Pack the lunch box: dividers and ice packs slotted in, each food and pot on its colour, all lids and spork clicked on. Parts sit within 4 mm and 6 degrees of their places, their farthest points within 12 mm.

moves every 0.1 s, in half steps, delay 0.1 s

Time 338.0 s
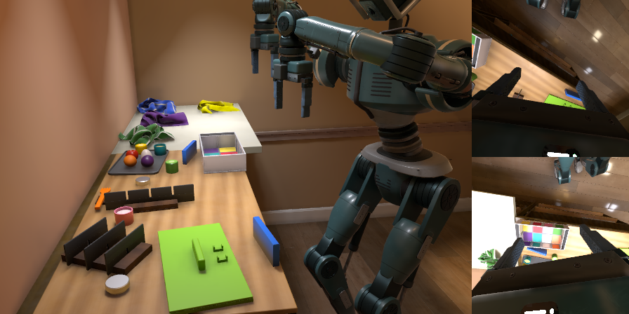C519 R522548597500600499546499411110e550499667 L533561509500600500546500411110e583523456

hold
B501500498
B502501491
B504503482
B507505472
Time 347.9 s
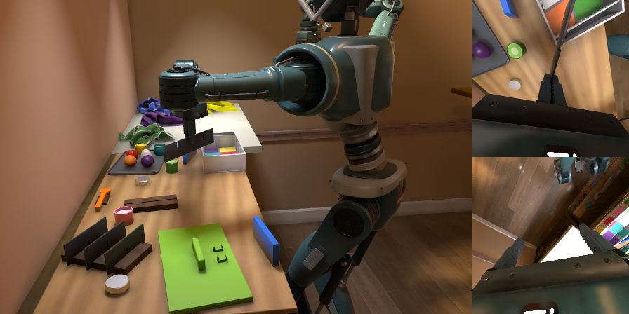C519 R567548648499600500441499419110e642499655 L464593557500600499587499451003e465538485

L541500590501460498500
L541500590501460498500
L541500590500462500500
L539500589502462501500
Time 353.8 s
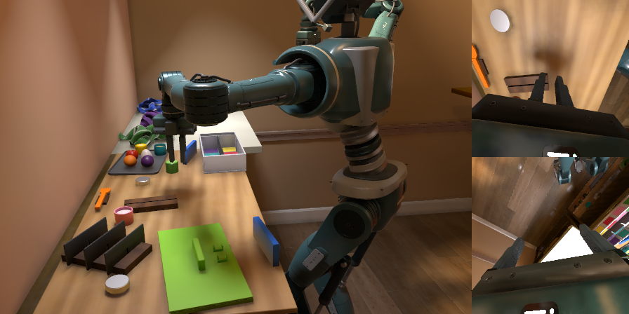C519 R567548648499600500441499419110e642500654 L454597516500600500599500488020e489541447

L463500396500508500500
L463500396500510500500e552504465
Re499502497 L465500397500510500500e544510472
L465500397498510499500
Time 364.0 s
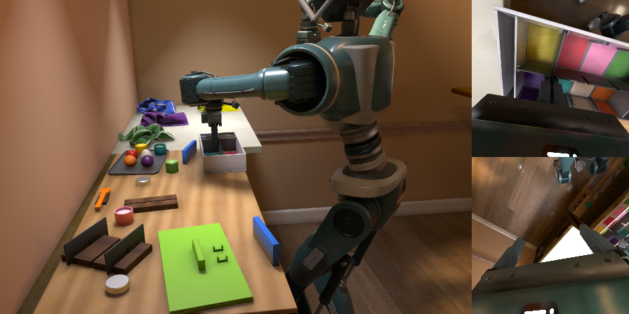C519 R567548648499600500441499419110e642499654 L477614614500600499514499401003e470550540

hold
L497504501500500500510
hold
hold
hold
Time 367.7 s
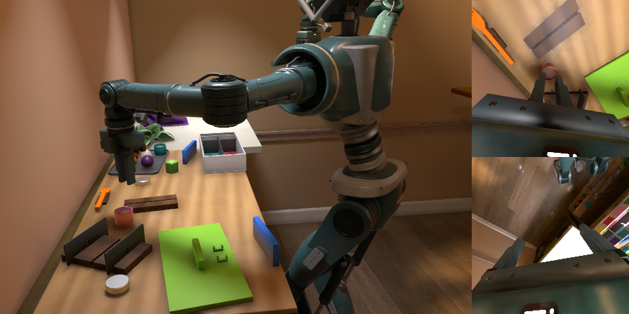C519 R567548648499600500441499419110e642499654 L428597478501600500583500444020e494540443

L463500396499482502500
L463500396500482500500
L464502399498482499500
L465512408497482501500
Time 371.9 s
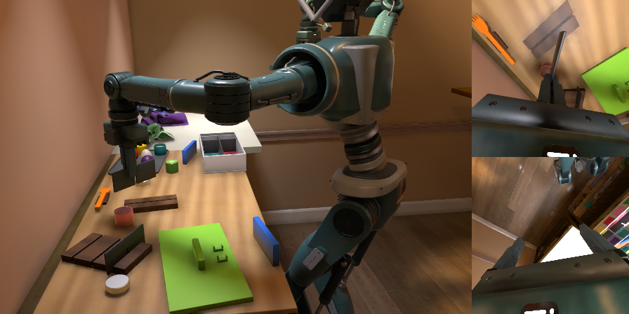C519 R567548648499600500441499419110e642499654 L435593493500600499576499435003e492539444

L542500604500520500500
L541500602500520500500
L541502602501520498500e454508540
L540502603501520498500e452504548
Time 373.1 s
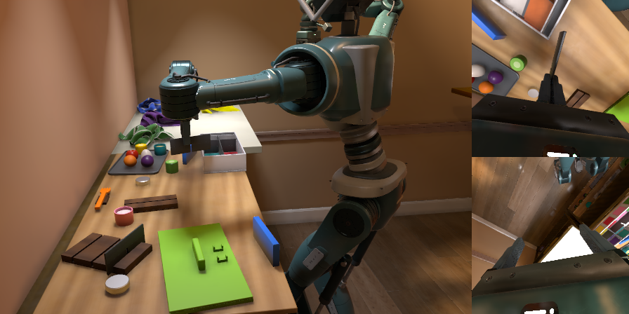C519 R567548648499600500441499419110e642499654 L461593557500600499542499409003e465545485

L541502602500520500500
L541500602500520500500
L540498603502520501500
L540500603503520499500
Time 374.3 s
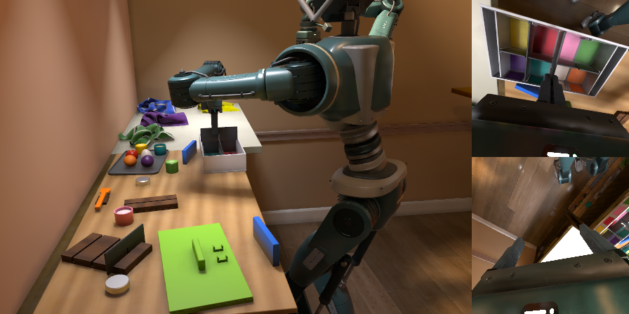C519 R567548648499600500441499419110e642499654 L478599600499600499514499401003e465548526

L500500500
L504506498
L506514497500502500500
L504520498
L501524498
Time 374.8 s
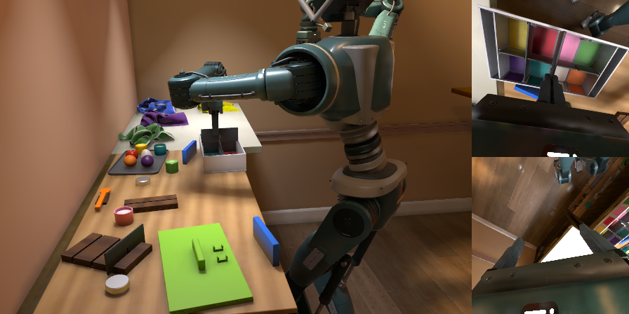C519 R567548648499600500441499419110e642499654 L479601599499600499513500401003e465549526

L498526499
L498524499
L498518499
hold
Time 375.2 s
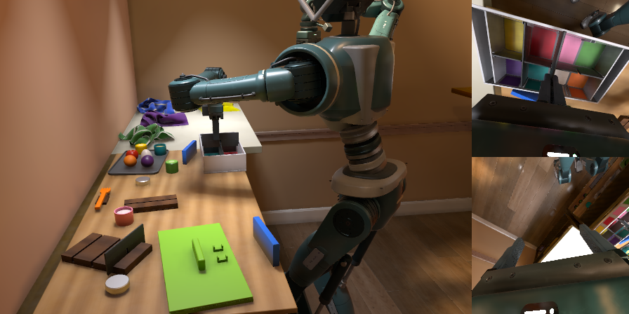C519 R567548648499600500441499419110e642499654 L479605599499600499513500401003e465551526

hold
hold
L500510500
L500520500
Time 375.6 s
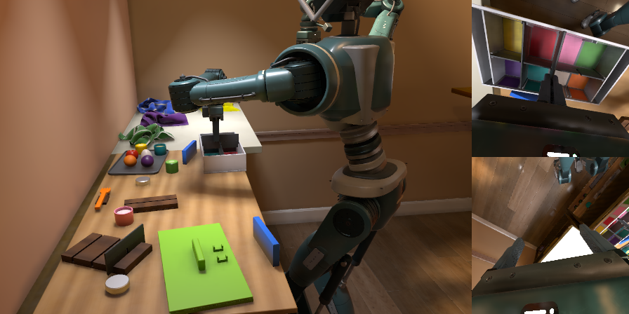C519 R567548648499600500441499419110e642499654 L479606599499600499513500401003e465551526

L497532501
L497540501
L500538500
L500530500
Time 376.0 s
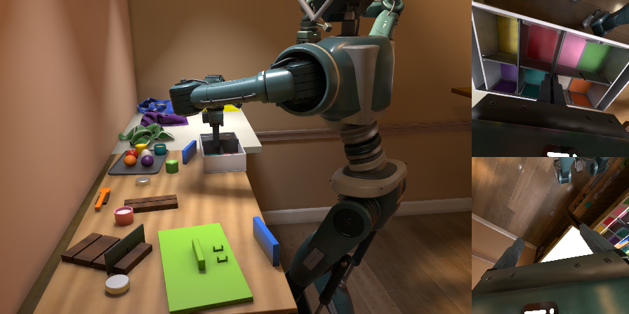C519 R567548648499600500441499419110e642499654 L479612599499600499513499401003e465554526

L498518499
hold
hold
hold
L500504500500500500510
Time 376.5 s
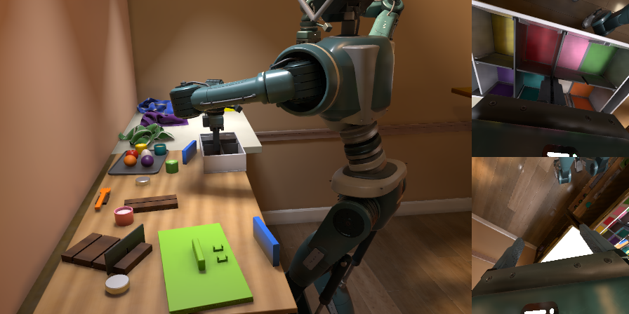C519 R567548648499600500441499419110e642499654 L479614599499600499513500401003e466555526

hold
hold
hold
L499492502
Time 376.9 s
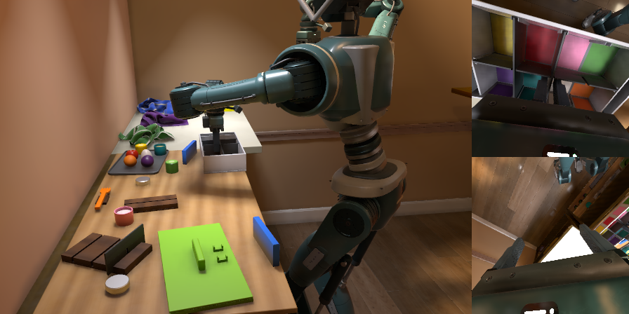C519 R567548648499600500441499419110e642499654 L479615599499600499513499401013e466555526

L499480502
L498458499
L500434496
L497428482500496500500
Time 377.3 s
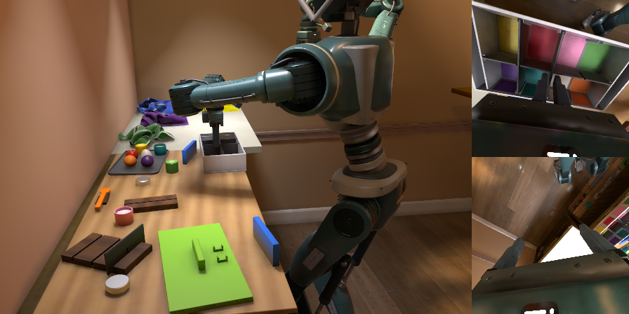C519 R567548648499600500441499419110e642499654 L479606599499600500513500401013e465551525

L490442457498492499500
L482464430498488499507
L478484409500484500500
L476496397500480500500
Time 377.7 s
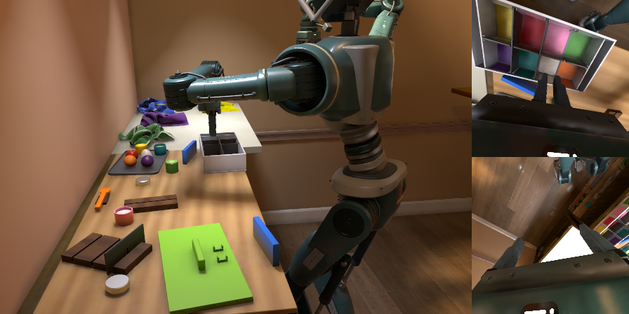C519 R567548648499600500441499419110e642499654 L475597583499600500524500403013e462547512

L475502391500480500500
L474502393498480499500
L476500394498480499500
L476500394500480500500
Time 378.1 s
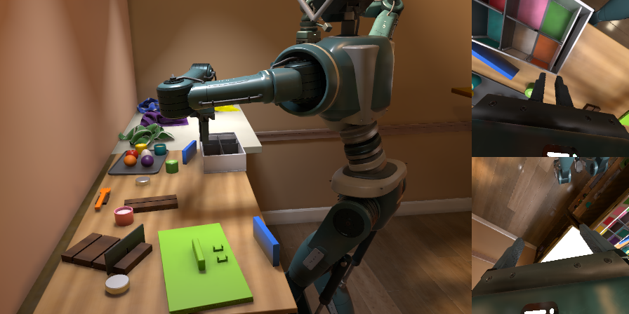C519 R567548648499600500441499419110e642499654 L470597562500600499536500407020e464547488

L476500394500480500500
L474500393498480499500
L476500394498480499500
L476500394498480499500
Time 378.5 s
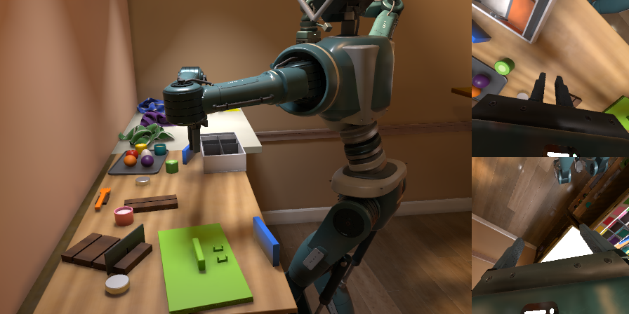C519 R567548648499600500441499419110e642499654 L464597537500600499551500414020e473545465

L476500394500480500500
L473500395500480500500
L473500395500482500500
L474500393498482499500
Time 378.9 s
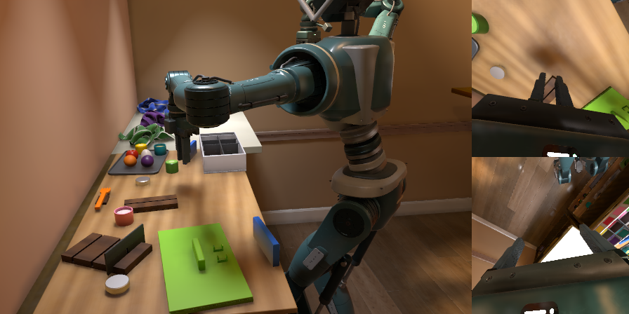C519 R567548648499600500441499419110e642499654 L459597517500600500562500421020e488541448

L474500393497480501500
L476500394499480502500e567486455
L476500394500480500500e562494464
L475498396500480500500
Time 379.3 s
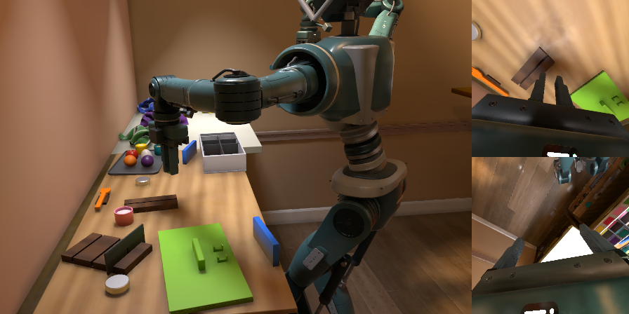C519 R567548648499600500441499419110e642499654 L453597494500600500573500431020e503538438

L473500395498480499500
L474500393498480499500
L474500393500480500500
L474498393499480502500
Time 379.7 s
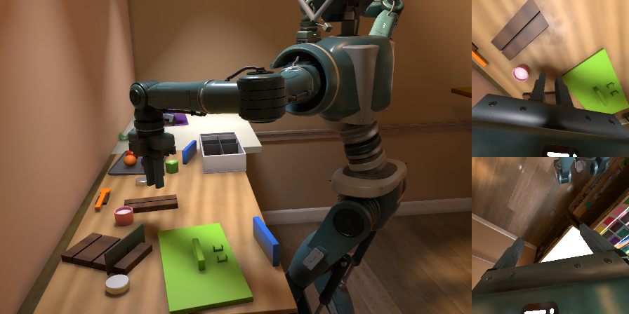C519 R567548648499600500441499419110e642499654 L448597471501600500582499443020e512536434

L474500393499480502500e520502493
L473500395500480500500
L473500395500480500500
L475506398497482501500
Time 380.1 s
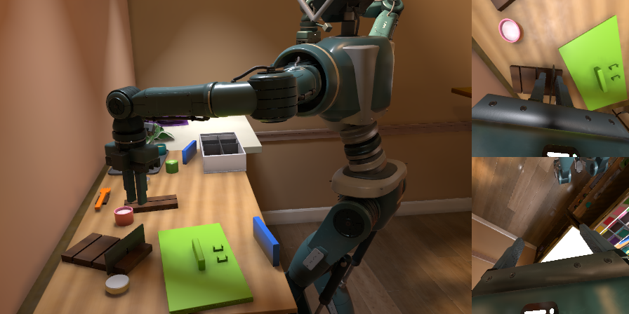C519 R567548648499600500441499419110e642499654 L442597448501600500590499456020e515535433

L478516409497484501500
L482526434500488500500
L489530466500494500500
L497524489
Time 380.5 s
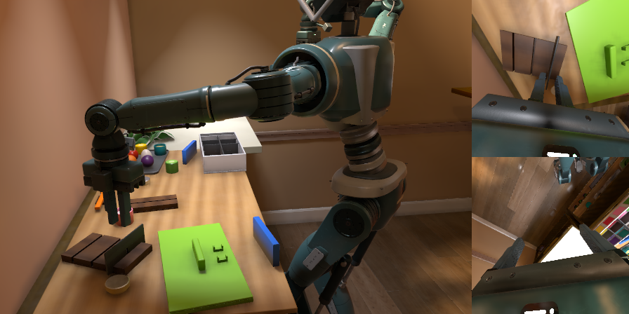C519 R567548648499600500441499419110e642499654 L439602433501600500593499464020e513536433

L499512497
hold
hold
hold
L499510502499498502500e501510498
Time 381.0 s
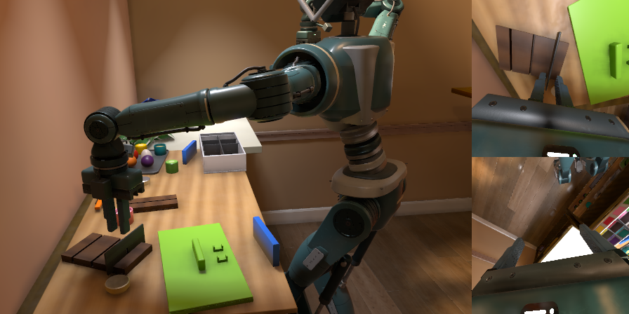C519 R567548648499600500441499419110e642499654 L439603433501600499593499464020e512536434

L500522500
L500536500
L500546500
L499542502
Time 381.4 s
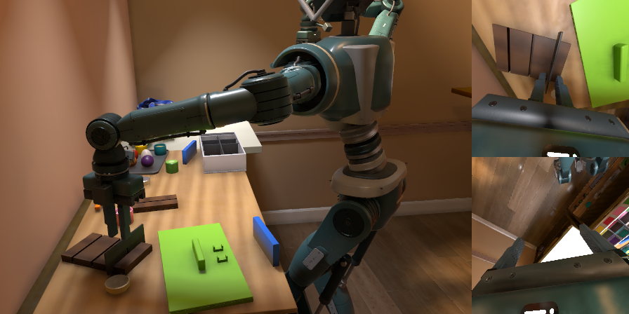C519 R567548648499600500441499419110e642499654 L439609433500600499593500464020e511537434

L500530500
L500514500
hold
L500500500
